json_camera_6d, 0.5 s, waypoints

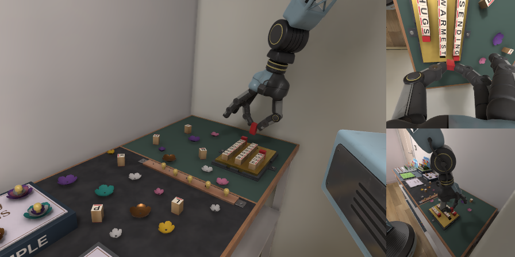R 209 -22 845, -20 85 48, -80 -43 42, 14, tips 0 -20 175, 30 95 176, 0 17 177, -30 95 177. Base. Camera 394, 6 -93 -37
{"arm": {"position": [0.209, -0.022, 0.845], "rotation": [-0.561, 0.304, -0.770, -0.802, -0.428, 0.416], "gripper": 0.014, "thumb": [0.000, -0.020, 0.175], "index": [0.030, 0.095, 0.176], "middle": [0.000, 0.017, 0.177], "ring": [-0.030, 0.095, 0.177]}, "base": [0.000, 0.000, 0.000]}

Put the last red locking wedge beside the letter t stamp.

{"arm": {"position": [0.223, 0.002, 0.852], "rotation": [-0.426, 0.333, -0.841, -0.873, -0.394, 0.287], "gripper": 0.000, "thumb": [0.000, -0.002, 0.167], "index": [0.030, 0.096, 0.176], "middle": [0.000, -0.010, 0.164], "ring": [-0.030, 0.094, 0.177]}, "base": [0.000, 0.000, 0.000]}
